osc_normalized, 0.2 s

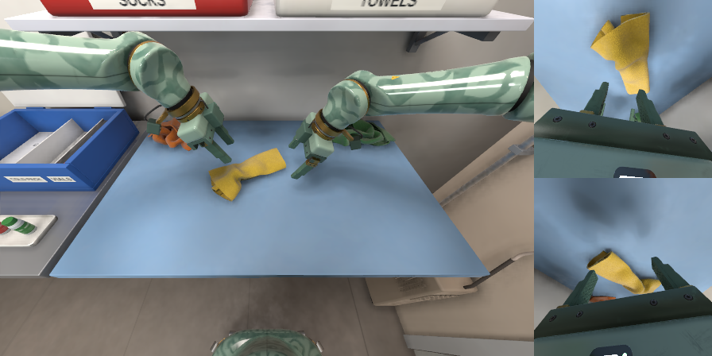R 568 -78 880, 14 41 -90, -99 0 -16, 95. L 546 99 937, 13 -40 -91, 99 0 14, 50. Base. Head 0 50. Camera 206 0 1230, 64 0 -77, 0 -100 0

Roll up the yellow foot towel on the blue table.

[0.000, 0.000, 0.000, 0.000, 0.000, 0.000, -0.73, 0.023, 0.091, -0.087, 0.042, 0.044, 0.105, 0.09, 0.000, 0.000, 0.000, 0.000, 0.000]
